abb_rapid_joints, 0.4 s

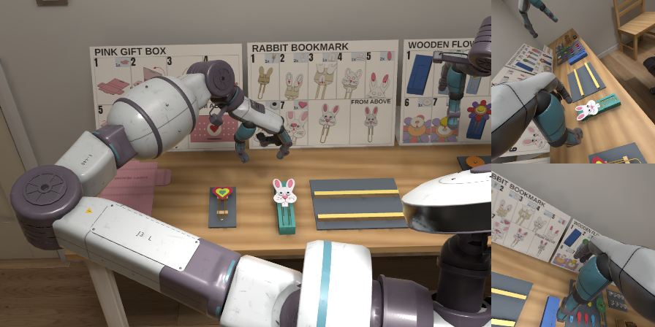R joints 137 38 -75 115 71 -97 73, 705 -51 292, 0 0 -100, 100 0 0, 119, tips 21 -14 152, 30 130 154, 6 130 155. L joints -14 100 54 112 124 -65 -47, 610 367 152, 0 0 -100, -31 95 0, 43, tips 20 -15 150, 21 -102 151, 9 -54 92. Torso joints 290. Base. Camera -373 231 1049, 72 13 -68, 17 -99 -1
T_ROB_R: MoveAbsJ [136.8,38.4,-74.7,115.0,71.2,-97.0,72.7], vmax, fine, tool0;
T_ROB_R: g_MoveTo 119.0;
T_ROB_R: Set_thumb [21.3,-13.6,151.9];
T_ROB_R: Set_index [29.9,129.6,153.6];
T_ROB_R: Set_middle [5.7,130.2,154.5];
T_ROB_L: MoveAbsJ [-13.6,100.3,54.5,112.2,124.3,-65.0,-47.2], vmax, fine, tool0;
T_ROB_L: g_MoveTo 42.8;
T_ROB_L: Set_thumb [19.9,-14.9,149.7];
T_ROB_L: Set_index [21.3,-101.7,150.8];
T_ROB_L: Set_middle [9.0,-54.4,92.4];
Set_torso [289.9];
Set_base [0.0,0.0,0.0];

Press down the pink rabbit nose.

Stop;
